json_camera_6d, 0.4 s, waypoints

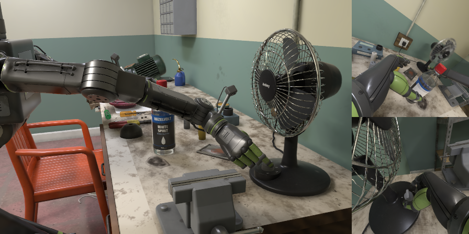R 237 113 826, 78 59 19, 5 24 -97, 26, tips 15 19 124, 15 75 125, 6 44 74, -10 40 66, -21 39 60. L -85 -82 1118, 37 55 -75, -93 23 -29, 96, tips 15 12 123, 21 -106 124, 4 -106 125, -12 -107 121, -28 -103 103. Camera 409, -3 -96 -28
{"right": {"position": [0.237, 0.113, 0.826], "rotation": [0.618, -0.770, -0.158, 0.049, 0.239, -0.970], "gripper": 0.026, "thumb": [0.015, 0.019, 0.124], "index": [0.015, 0.075, 0.125], "middle": [0.006, 0.044, 0.074], "ring": [-0.010, 0.040, 0.066], "little": [-0.021, 0.039, 0.060]}, "left": {"position": [-0.085, -0.082, 1.118], "rotation": [-0.009, -0.801, -0.598, -0.930, 0.226, -0.289], "gripper": 0.096, "thumb": [0.015, 0.012, 0.123], "index": [0.021, -0.106, 0.124], "middle": [0.004, -0.106, 0.125], "ring": [-0.012, -0.107, 0.121], "little": [-0.028, -0.103, 0.103]}}

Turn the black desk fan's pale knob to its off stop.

{"right": {"position": [0.240, 0.125, 0.830], "rotation": [0.620, -0.768, -0.162, 0.043, 0.239, -0.970], "gripper": 0.027, "thumb": [0.015, 0.017, 0.124], "index": [0.015, 0.076, 0.125], "middle": [0.006, 0.044, 0.074], "ring": [-0.010, 0.040, 0.066], "little": [-0.021, 0.039, 0.059]}, "left": {"position": [-0.085, -0.082, 1.118], "rotation": [-0.009, -0.802, -0.598, -0.930, 0.226, -0.289], "gripper": 0.096, "thumb": [0.015, 0.012, 0.123], "index": [0.021, -0.107, 0.124], "middle": [0.004, -0.107, 0.125], "ring": [-0.012, -0.107, 0.121], "little": [-0.028, -0.104, 0.103]}}
